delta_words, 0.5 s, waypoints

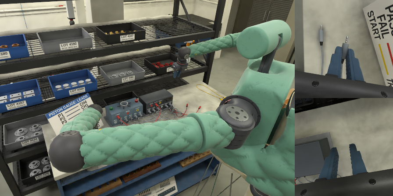R 242 745 1458, -14 97 22, 85 1 52, 23. L -325 871 875, -34 94 -5, -34 -7 94, 10. Camera 957, 2 55 84, 100 -3 0

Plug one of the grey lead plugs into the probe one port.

R down 1 away 1 tipaway 0 L right 69 up 45 away 74 tipaway 12 cw 36 close 10
